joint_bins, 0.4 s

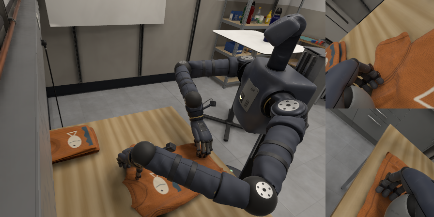R joints 80 6 -91 103 94 -56 -24, 314 155 16, 0 0 -100, -46 89 0, 48, tips 15 14 125, 21 77 125, 4 77 125, -13 77 122, -27 77 109. L joints 64 55 -61 80 100 -68 -46, 588 294 16, 0 0 -100, -46 89 0, 46, tips 15 -16 124, 21 -77 125, 4 -77 125, -13 -77 122, -28 -78 109. Torso joints 549. Base. Camera 545 794 637, -5 -83 -55, -99 0 11

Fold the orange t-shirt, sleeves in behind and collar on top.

130 125 126 127 128 130 130 91 128 132 128 128 123 128 128 123 128 128 122 128 128 123 128 127 130 129 129 129 127 127 87 128 124 128 128 132 128 128 133 128 128 134 128 128 134 128 128 128 128 128
